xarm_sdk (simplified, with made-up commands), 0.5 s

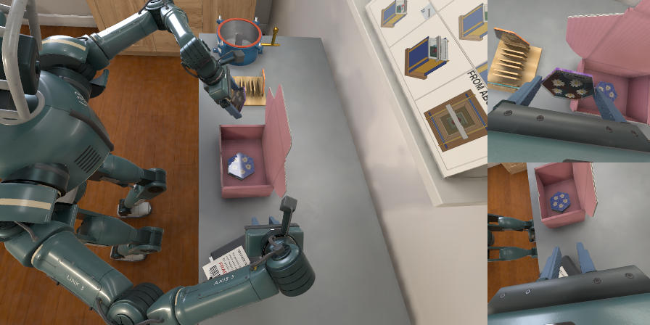R 558 -247 191, -1 57 -82, 100 1 -1, 31. L 518 144 163, 54 2 -84, 1 -100 -2, 99. Base. Camera 440 -399 795, 12 46 -88, 99 -7 10
right.set_servo_cartesian([558.2, -247.1, 191.1, -179.6, -34.8, 90.2])
right.set_gripper_position(237)
left.set_servo_cartesian([518.4, 144.2, 162.7, -178.8, -33.0, -0.2])
left.set_gripper_position(766)
base.move(0.0, 0.0, 0.0)

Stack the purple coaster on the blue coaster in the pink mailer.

right.set_servo_cartesian([558.1, -246.7, 191.3, -179.6, -34.8, 90.3])
left.set_servo_cartesian([524.6, 18.2, 140.9, -179.1, -13.0, 0.0])
left.set_gripper_position(746)
base.move(-0.1, -0.2, 0.0)
